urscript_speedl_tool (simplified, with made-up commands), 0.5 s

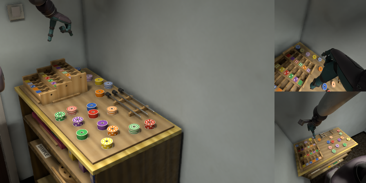R -357 466 1450, -8 99 7, 71 1 70, 72, tips 15 -12 123, 15 106 124, 6 44 75, -10 40 66, -21 39 60. Base. Camera 784, 0 46 89, 100 0 0

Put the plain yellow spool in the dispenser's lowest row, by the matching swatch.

speedl(in_tool([0.018, 0.076, 0.040, -0.16, 0.07, -0.04]), a=5)
rq_move(65)
set_thumb([0.000, 0.000, 0.000])
set_index([0.000, 0.000, 0.000])
set_middle([0.000, 0.000, 0.000])
set_ring([0.000, 0.000, 0.000])
set_little([0.000, 0.000, 0.000])
set_base([0.000, 0.000, 0.000])
